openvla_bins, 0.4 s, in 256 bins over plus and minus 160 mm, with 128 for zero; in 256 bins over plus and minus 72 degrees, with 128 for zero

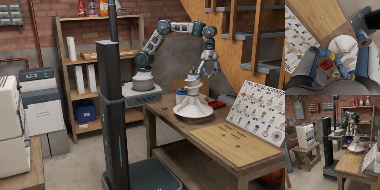R 418 -127 1538, 5 95 31, -54 -23 81, 17, tips 0 -18 156, 97 0 155, 0 18 157, -97 0 155. Base. Camera 712, -5 -95 -31

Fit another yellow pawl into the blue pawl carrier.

111 67 170 127 117 125 3 128 128 128 128 128 128 128 128 128 128 128 128 128 128 128
